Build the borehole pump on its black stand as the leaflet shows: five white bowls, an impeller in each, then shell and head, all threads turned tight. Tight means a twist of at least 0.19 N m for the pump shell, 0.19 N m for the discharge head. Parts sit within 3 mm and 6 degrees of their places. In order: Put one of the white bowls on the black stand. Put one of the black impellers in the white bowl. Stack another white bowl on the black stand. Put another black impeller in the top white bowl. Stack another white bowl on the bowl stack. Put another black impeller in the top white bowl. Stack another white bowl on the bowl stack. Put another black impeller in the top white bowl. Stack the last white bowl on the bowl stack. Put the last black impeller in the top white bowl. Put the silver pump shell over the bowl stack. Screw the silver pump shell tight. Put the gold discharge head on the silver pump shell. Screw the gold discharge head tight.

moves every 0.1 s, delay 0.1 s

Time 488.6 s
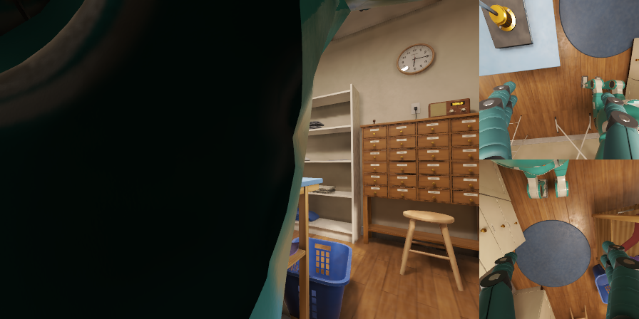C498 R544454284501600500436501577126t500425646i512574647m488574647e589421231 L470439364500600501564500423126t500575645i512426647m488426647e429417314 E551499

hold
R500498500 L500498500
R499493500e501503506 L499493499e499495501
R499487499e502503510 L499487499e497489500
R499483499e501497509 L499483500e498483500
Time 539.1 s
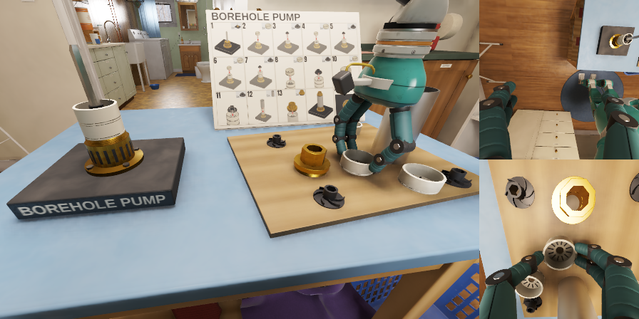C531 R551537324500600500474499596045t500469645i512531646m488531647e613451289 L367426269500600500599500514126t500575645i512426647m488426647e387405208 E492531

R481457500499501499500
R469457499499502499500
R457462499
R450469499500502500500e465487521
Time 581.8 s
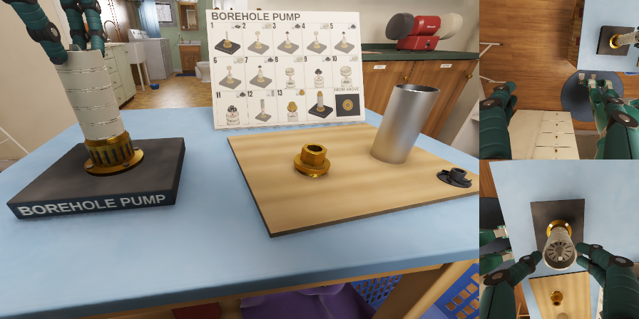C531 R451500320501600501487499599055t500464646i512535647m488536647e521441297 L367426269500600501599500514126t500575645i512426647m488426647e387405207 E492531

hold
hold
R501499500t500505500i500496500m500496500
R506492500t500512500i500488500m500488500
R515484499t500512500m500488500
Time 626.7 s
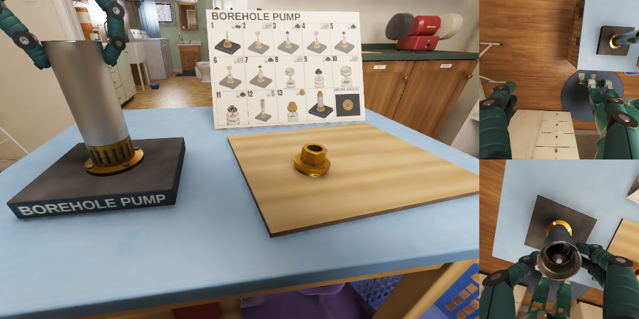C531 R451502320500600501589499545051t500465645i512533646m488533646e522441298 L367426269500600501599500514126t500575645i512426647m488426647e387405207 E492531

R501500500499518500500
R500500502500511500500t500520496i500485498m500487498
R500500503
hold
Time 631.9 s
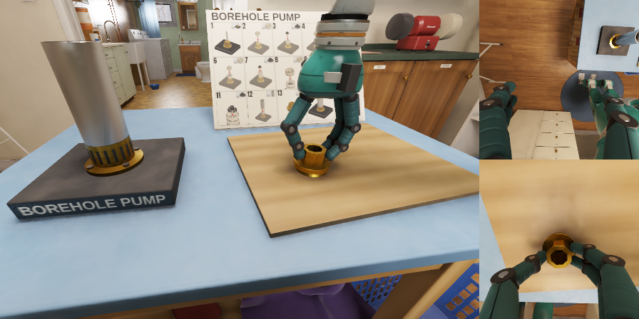C531 R532538324500600500598500521031t500475646i512524647m488523647e597451300 L367426269500600501599500514126t500575645i512426647m488426647e387405207 E492531

Rt500521492i500485495m500487495
Rt500516494i500488496m500490496
Rt500516494i500487496m500488496
hold
Rt500517494i500486496
hold
Rm500487497
Rt500518494
Ri500485495m500487496
R500499501t500519493m500486496
hold
Ri500484495
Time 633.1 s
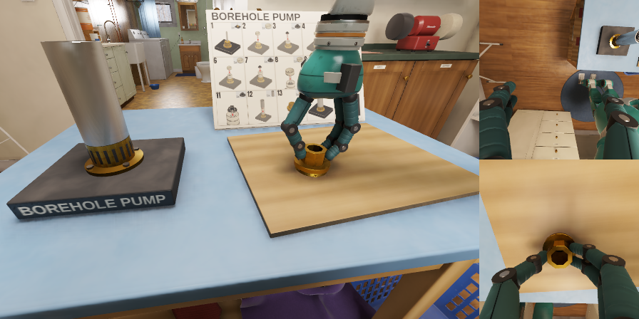C531 R532538325500600500598500520030t500476645i512524646m488523646e596451300 L367426269500600501599500514126t500575645i512426647m488426647e387405207 E492531

Rt500520492m500485495
hold
Rt500521492i500483495
R498494500m500484495
R496486500
R487476501501496500500e492486502
R474466503501488500500e481483506
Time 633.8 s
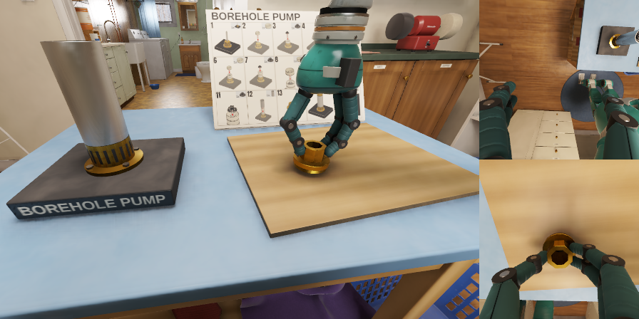C531 R531534325500600500598500521029t500477645i512524646m488523646e595448300 L367426269500600501599500514126t500575645i512426647m488426647e387405207 E492531

R463462503500477500500e473485509
R456463504500467500500e465488511
R453467504500460500500e461491511
R452466505500456500500e459491509
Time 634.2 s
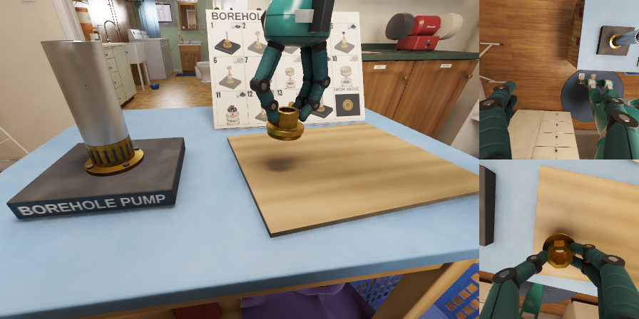C531 R514518326500600500581500558029t500477645i512524647m488523646e581442305 L367426269500600501599500514126t500575645i512426647m488426647e387405207 E492531

R452468503500453500500e457492507
R451468504501450501500e456494505
R451467505501448501500e455494502
R451467504501447500500e451494499
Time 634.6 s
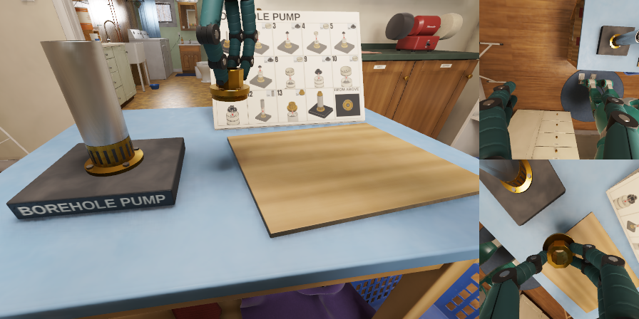C531 R492504328500600500521500598029t500477645i512524646m488523646e561440307 L367426269500600500599500514126t500575645i512426647m488426647e387405207 E492531

R451468504501448500500e448496496
R451469504501449500500e446494491
R453472504501452500500
R455475504501457501500
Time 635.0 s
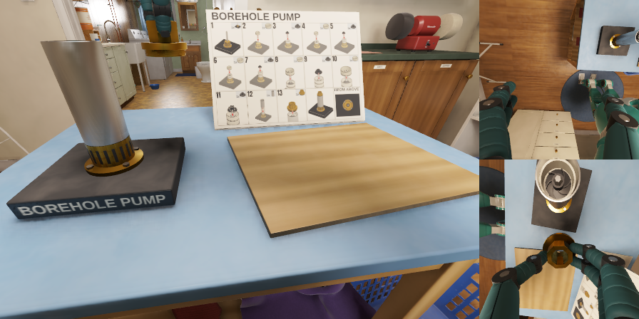C531 R470490330500600500446500584029t500477645i512524647m488523646e537438303 L367426269500600501599500514126t500575645i512426647m488426647e387405207 E492531

R461483504500461501500
R473495503501465500500
R486504502501472500500
R495503501501485500500
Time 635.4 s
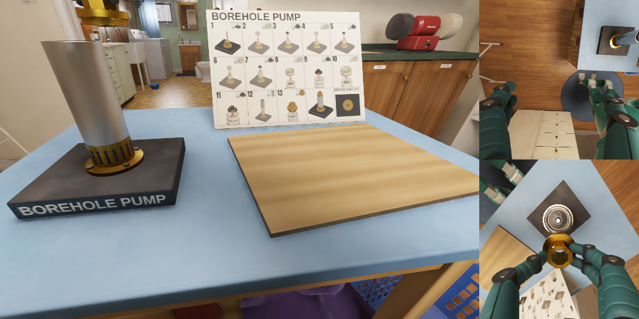C531 R456486331500600500409501542029t500477645i512524647m488523646e520440296 L367426269500600501599500514126t500575645i512426647m488426647e388405207 E492531

hold
hold
hold
R498499494
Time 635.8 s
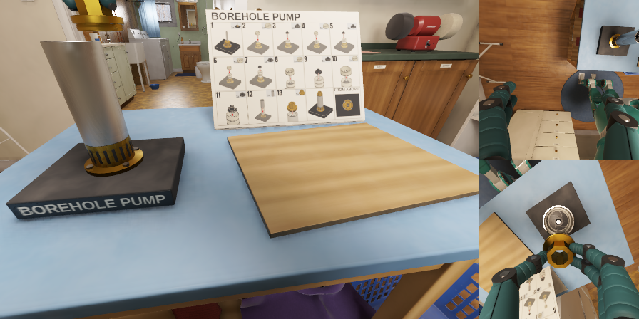C531 R455486331500600500406500534029t500477645i512524647m488523646e520440296 L367426269500600501599500514126t500575645i512426647m488426647e387405207 E492531

R496500488
R494500482e503497501
R493500479e503495500
R494500482e500497500
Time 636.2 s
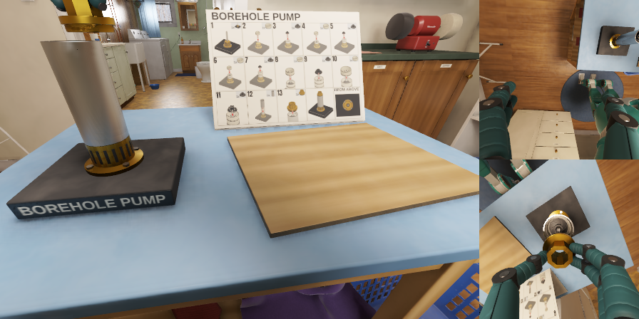C531 R453487325500600500406500534029t500477645i512524647m488523646e521438297 L367426269500600501599500514126t500575645i512426647m488426647e387405207 E492531

R496501487499499500500e500500500
R498500493e499500500
Re499500500
hold
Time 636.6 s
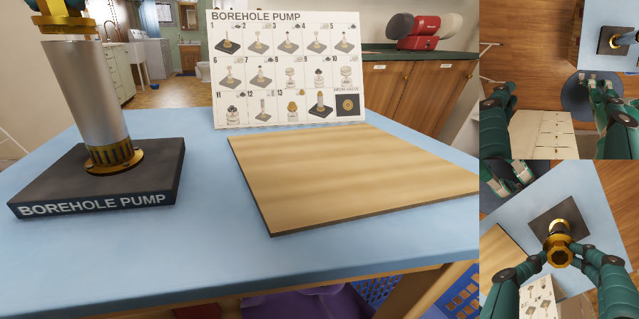C531 R451487320501600500406501533029t500477645i512524647m488523646e521438297 L367426269500600500599500514126t500575645i512426647m488426647e387405208 E492531

hold
R500500500
R500502500
R500502500
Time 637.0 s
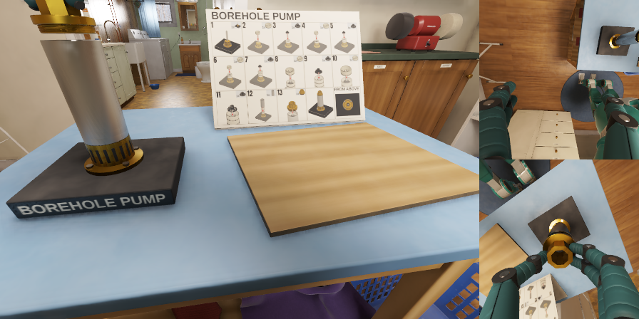C531 R451487320501600500406501533029t500477645i512524647m488523646e521439297 L367426269500600501599500514126t500575645i512426647m488426647e387405208 E492531

R500502500
R500503500
R500504499
hold
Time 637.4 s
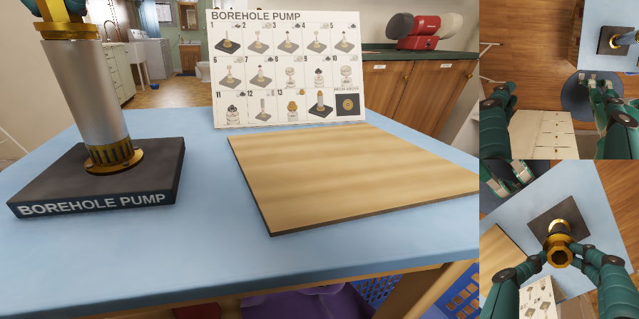C531 R451489320501600500406501533029t500477645i512524647m488523646e521440297 L367426269500600501599500514126t500575645i512426647m488426647e387405208 E492531

hold
R501499500500521500500
R501499500500543500500e502494499
R501499499500552500500
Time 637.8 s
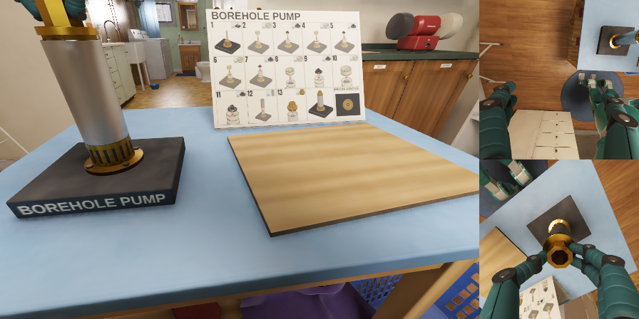C531 R451490320500600500421500561029t500477645i512524647m488523646e522439297 L367426269500600501599500514126t500575645i512426647m488426647e387405207 E492531

R501499499500555499500
R501499499499556499500
R500499499500556500500e501493498
R500499499500556500500
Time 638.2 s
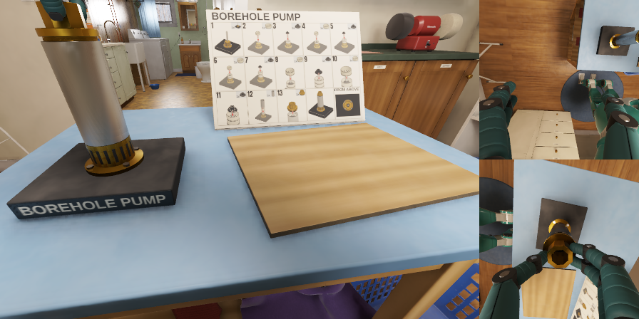C531 R451490320500600499483501599029t500477645i512524647m488523646e522437296 L367427269500600501599500514126t500575645i512426647m488426647e387405207 E492531

R501499499499555500500
R500499499499556500500e500494498
R500499499499556499500
R500499499500556499500
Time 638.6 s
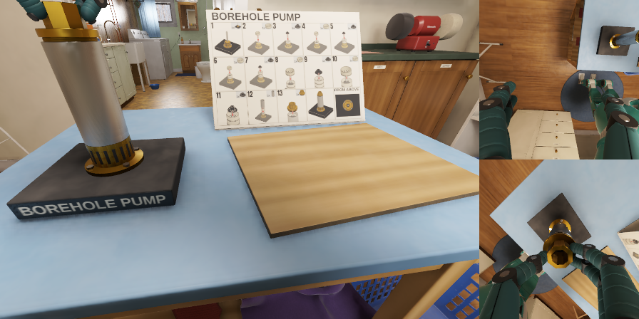C531 R451490320500600500563500578029t500477645i512524647m488523646e521435295 L367427269500600500599500514126t500575645i512426647m488426647e387405207 E492531

R500499499500554500500
R500499499500547500500e502495498
R500499499499537500500
R500499499499520500500
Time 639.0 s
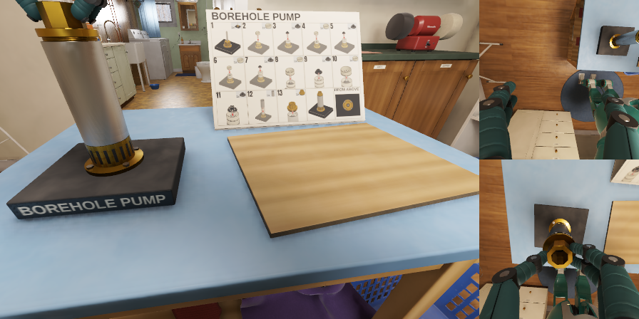C531 R450490320500600500599500513029t500477645i512524647m488523646e521434295 L367426269500600500599500514126t500575645i512426647m488426647e387405207 E492531

R501499499500506500500
hold
hold
R500500499t500516494i500487496m500488496
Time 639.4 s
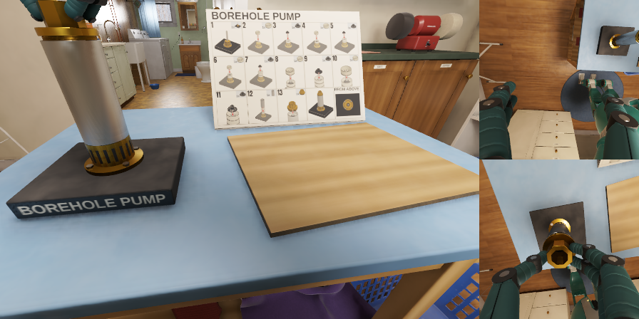C531 R450490320500600500600500502030t500476645i512524647m488523646e521433295 L367426269500600501599500514126t500575645i512426647m488426647e387405207 E492531

Rt500506499i500495499m500496499
Rt500499500i500501500m500501500
Rt500498500i500502500m500502500
R500501499t500497500i500503500m500503500
Rt500497500i500504500m500504500
hold
Ri500502500
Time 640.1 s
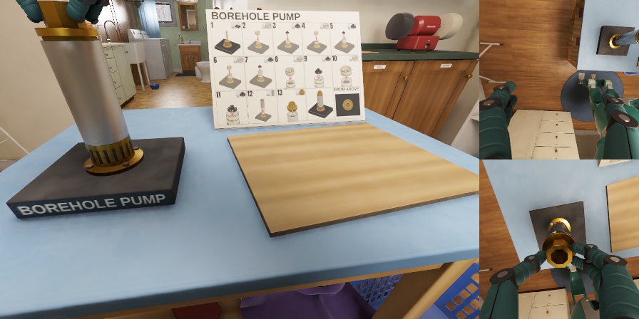C531 R450490320500600500600500502039t500472646i512528647m488527647e521434295 L367426269500600501599500514126t500575645i512426647m488426647e387405208 E492531

R500500500500497500500t500499500
R501500500500478500500t500499500m500501500e501499500
R501499500500458500500
R501499500500448501500
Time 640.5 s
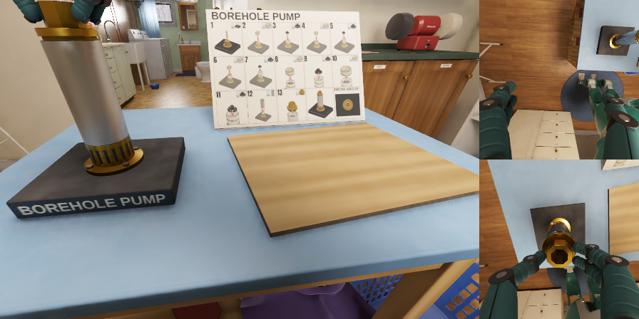C531 R451490320500600500597500525040t500471646i512529647m488528647e521434295 L367426269500600501599500514126t500575645i512426647m488426647e387405207 E492531

R500501500500444501500
R501500500501442500500e499503502
R501500500501442500500
R500499500500443500500
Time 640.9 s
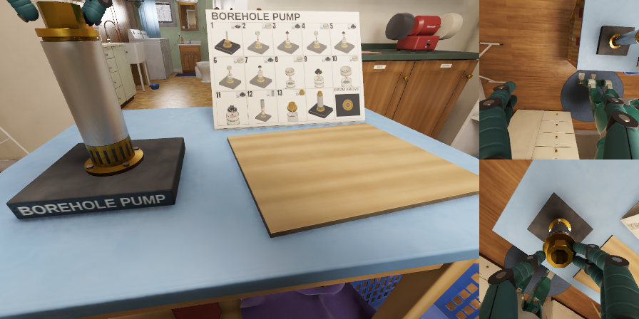C531 R451490320500600500544500590041t500471646i512529647m488528647e522436296 L367426269500600500599500514126t500575645i512426647m488426647e387405208 E492531

R500499501500443500500e499503500
R500500501500443500500
R501501501500443500500
R500502501500442500500
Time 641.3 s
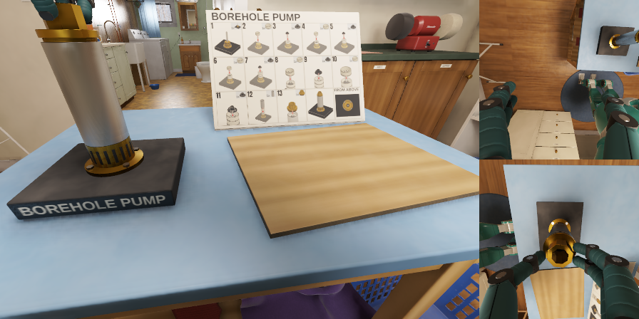C531 R451490320501600500460501591041t500471646i512529647m488528647e521439297 L367427269500600501599500514126t500575645i512426647m488426647e387405207 E492531

R500500501501442501500e502502502
R500499500501442501500
R500499500500443500500
R499500501500443500500e498501499
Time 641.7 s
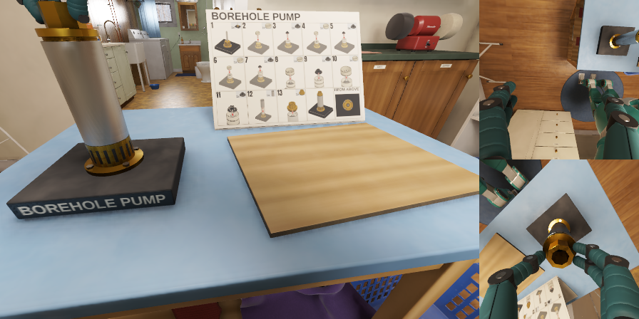C531 R451490320500600500404500526041t500471646i512529647m488528647e522440298 L367426269500600501599500514126t500575645i512426647m488426647e387405207 E492531

R499500501501443500500
R499500500501442500500
R499501499500442500500
R499500500500443500500
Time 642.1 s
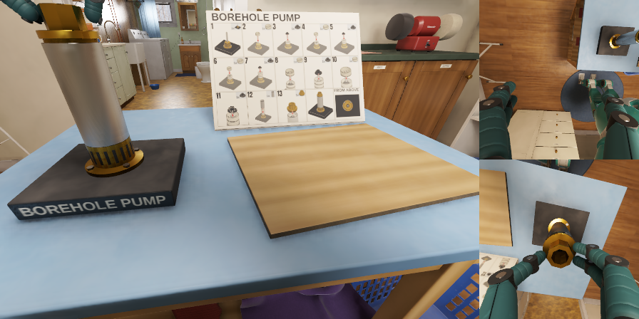C531 R451490320500600500418500443041t500471646i512529647m488528647e521442298 L367427269500600501599500514126t500575645i512426647m488426647e387405207 E492531

R499500500501443500500e499501500
R499500500501442500500
R500499500501442500500
R500500499500443500500e500501500
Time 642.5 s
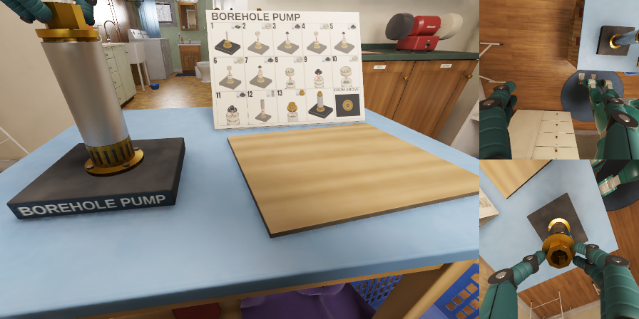C531 R450490320500600500492500400041t500471646i512529647m488528647e521443298 L367426269500600501599500514126t500575645i512426647m488426647e387405207 E492531

R500500499500445500500
R500500500500452500500
R500501500500463500500t500505500i500495500m500496500
R500500500500480500500m500495500
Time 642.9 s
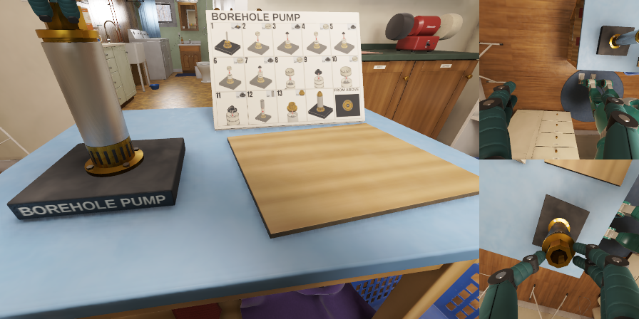C531 R451490320500600500564500423041t500471646i512529647m488528647e521444298 L367426269500600501599500514126t500575645i512426647m488426647e387405207 E492531

Rt500505500i500494500m500495500
R500500499500499500500t500501500i500494500m500495500
Rt500505499i500497499m500497499
R499500500t500513496i500491497m500492498
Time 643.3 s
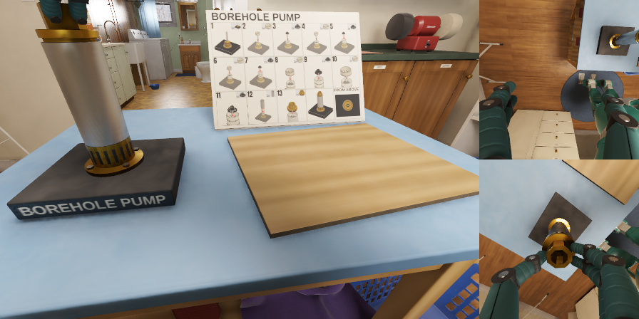C531 R451490320500600500572500431033t500474646i512524647m488524647e521444298 L367427269500600501599500514126t500575645i512426647m488426647e387405207 E492531

Rt500521492i500486495m500487496
Rt500523491i500483494m500485495
R500499499500503501500i500482494m500484495
R500499500500520500500e502497500
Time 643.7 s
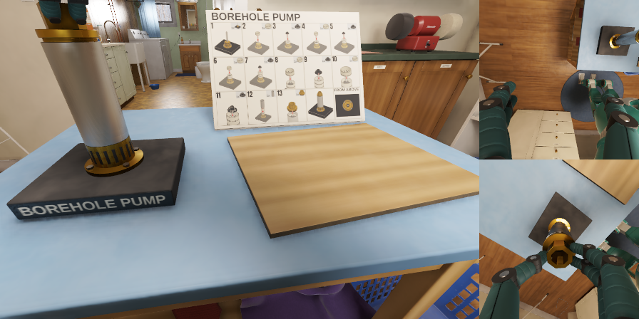C531 R450490320500600500572500430030t500476645i512524647m488522646e521444298 L367427269500600501599500514126t500575645i512426647m488426647e387405207 E492531

R500499500500539500500
R500499500500549500500
R500499500500552500500e501496499
R500499500500553500500
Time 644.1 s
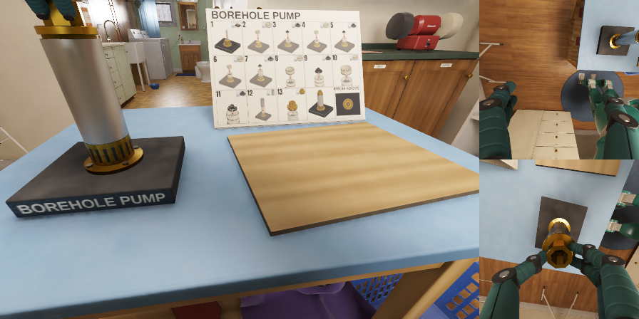C531 R450490320500600500520500402029t500476645i512524646m488522646e521443298 L367426269500600501599500514126t500575645i512426647m488426647e387405207 E492531

R501499500500554500500
R501499500499554500500e500496500
R501499500499553500500
R501499500500553500500
